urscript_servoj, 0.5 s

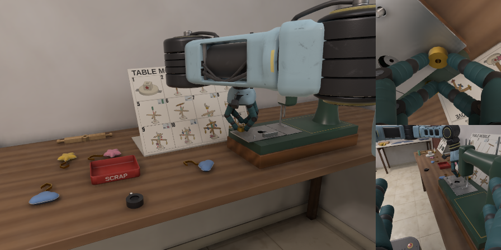R joints -7 44 39 102 -45 99 -147, 369 -337 265, 19 98 -7, 98 -20 -9, 112, tips 19 -66 131, 19 66 131, -19 66 131, -19 -66 131. L joints 86 30 -90 83 84 -73 -80, 570 82 95, 18 -17 -97, 69 72 0, 18, tips 19 17 130, 19 -17 131, -19 -6 127, -19 6 127. Torso joints 614. Camera -162 516 370, 90 -31 -31, -33 -94 -2
servoj([-0.1265, 0.7733, 0.6732, 1.7755, -0.7832, 1.7348, -2.5716]) # right
rq_move(0) # right
set_thumb([0.019, -0.066, 0.131]) # right
set_index([0.019, 0.066, 0.131]) # right
set_middle([-0.019, 0.066, 0.131]) # right
set_ring([-0.019, -0.066, 0.131]) # right
servoj([1.4940, 0.5157, -1.5625, 1.4415, 1.4614, -1.2806, -1.3967]) # left
rq_move(215) # left
set_thumb([0.019, 0.017, 0.130]) # left
set_index([0.019, -0.017, 0.131]) # left
set_middle([-0.019, -0.006, 0.127]) # left
set_ring([-0.019, 0.006, 0.127]) # left
set_torso([0.614])

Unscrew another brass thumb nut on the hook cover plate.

servoj([1.5195, 0.3825, -1.5966, 1.3853, 1.2662, -1.5232, 0.0266]) # left
rq_move(248) # left
set_thumb([0.019, 0.004, 0.126]) # left
set_index([0.019, 0.003, 0.123]) # left
set_middle([-0.019, 0.002, 0.123]) # left
set_ring([-0.019, -0.002, 0.123]) # left
